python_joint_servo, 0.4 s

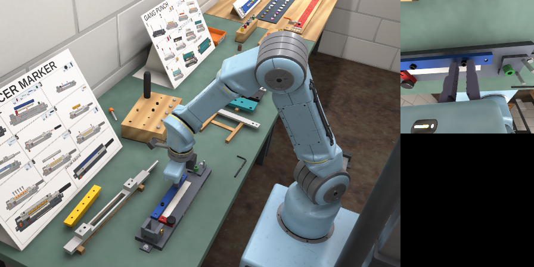R joints -47 25 -36 128 16 40 153, 423 115 901, 0 0 -100, 14 -99 0, 15. Torso joints 474. Base. Camera 85 862 1717, 28 -73 -62, -90 -42 9
arm.servo_j([-0.818, 0.431, -0.629, 2.234, 0.272, 0.696, 2.675])
arm.gripper.move(0.015)
torso.move(0.474)
base.move(0.000, 0.000, 0.000)

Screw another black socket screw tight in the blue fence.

arm.servo_j([-0.813, 0.429, -0.628, 2.238, 0.271, 0.693, 2.665])
arm.gripper.move(0.023)
